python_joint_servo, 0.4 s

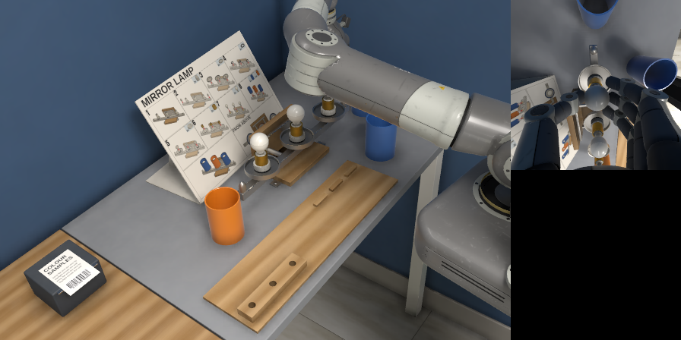R joints -25 77 -87 80 39 110 87, 670 -172 175, -4 -1 -100, -100 -6 4, 38, tips 0 -30 175, 30 25 177, 0 31 178, -30 24 177. Torso joints 814. Base. Camera -240 796 948, 62 -48 -62, -66 -74 -9
arm.servo_j([-0.442, 1.339, -1.518, 1.391, 0.677, 1.919, 1.519])
arm.gripper.move(0.038)
arm.move_thumb(0.000, -0.030, 0.175)
arm.move_index(0.030, 0.025, 0.177)
arm.move_middle(0.000, 0.031, 0.178)
arm.move_ring(-0.030, 0.024, 0.177)
torso.move(0.814)
base.move(0.000, 0.000, 0.000)

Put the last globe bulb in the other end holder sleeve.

arm.servo_j([-0.449, 1.289, -1.461, 1.407, 0.655, 1.838, 1.303])
arm.gripper.move(0.043)
arm.move_thumb(0.000, -0.034, 0.176)
arm.move_index(0.030, 0.028, 0.177)
arm.move_middle(0.000, 0.034, 0.178)
arm.move_ring(-0.030, 0.027, 0.177)
